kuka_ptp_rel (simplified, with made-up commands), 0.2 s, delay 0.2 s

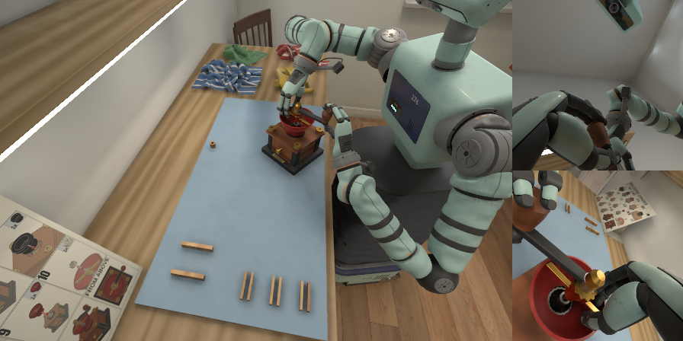R joints 91 53 -50 126 103 -101 86, 442 -37 160, 0 0 -100, 80 59 0, 16, tips 13 25 105, 20 54 105, 6 53 106. L joints 17 32 -14 137 138 -28 -64, 363 47 201, 24 -97 -9, -6 7 -100, 34, tips 13 -13 105, 20 -58 105, 5 -63 106. Torso joints 181. Camera 598 555 594, -6 -65 -76, -100 9 0

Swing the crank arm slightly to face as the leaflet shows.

R: GRIP(0.0)
R: SET_thumb({thumb_x 0.0, thumb_y 1.6, thumb_z 0.1})
R: SET_index({index_x 0.1, index_y -6.0, index_z -0.1})
R: SET_middle({middle_x 0.0, middle_y -2.8, middle_z 0.2})
L: PTP_REL {A1 0.50, A2 0.55, A3 0.04, A4 -0.05, A5 0.10, A6 -0.43, A7 0.29}
L: GRIP(19.0)
